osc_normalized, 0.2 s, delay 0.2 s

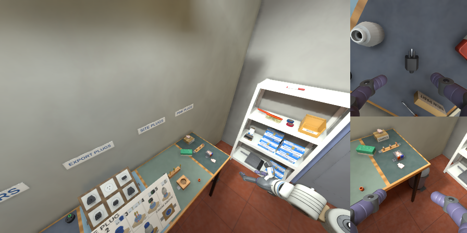R 397 -415 250, 77 0 -64, 0 -100 0, 64, tips 0 -41 146, 0 40 146. L 222 539 90, 3 2 -100, -96 29 -2, 62, tips 0 40 146, 0 -39 147. Base. Camera 102 -9 805, 84 -9 -54, -11 -99 0

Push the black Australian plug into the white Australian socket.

[0.000, -0.002, -0.001, 0.000, 0.000, 0.000, -0.02, 0.000, 0.000, 0.000, 0.000, 0.000, 0.000, 0.000, -0.002, 0.001, 0.000, 0.000, 0.000, 0.01, 0.000, 0.000, 0.000, 0.000, 0.000, 0.000, 0.000, 0.000, 0.000]
